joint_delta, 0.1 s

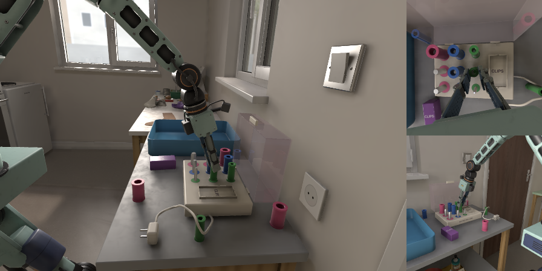R joints -16 31 -1 102 4 27 -3, 602 157 109, 33 11 -94, 26 -96 -2, 24. Torso joints 300. Base. Camera 504 -469 415, 9 94 -32, 100 -8 5

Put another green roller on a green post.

R502505501501501494498495 B500500500
